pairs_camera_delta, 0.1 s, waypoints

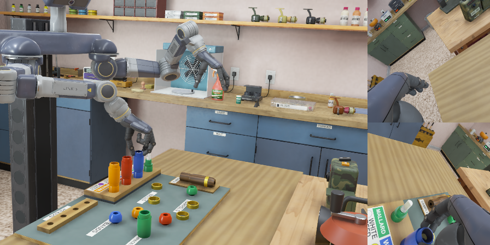R -147 96 1325, -3 97 25, 96 -4 28, 20, tips 14 27 125, 23 61 126, 6 62 124, -10 43 56, -22 42 51. L 104 -141 1558, -6 97 22, -95 -13 30, 96, tips 15 12 123, 21 -106 124, 4 -106 125, -13 -107 122, -28 -104 102. Base. Camera 511, 6 -97 -22

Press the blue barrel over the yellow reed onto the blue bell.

R: position x=-2 y=+12 z=+2 rotation rx=-0.2 ry=-0.2 rz=+1.1 grip=-14 thumb thumb_x=+4 thumb_y=+28 thumb_z=-9 index index_x=-2 index_y=-15 index_z=-5 middle middle_x=+0 middle_y=-10 middle_z=-3 ring ring_x=-1 ring_y=+0 ring_z=+1 little little_x=+1 little_y=-1 little_z=+1 | L: position x=+1 y=+1 z=+0 rotation rx=+0.0 ry=+0.0 rz=+0.1 | base forward=+0 left=+0 turn_left=+0.0
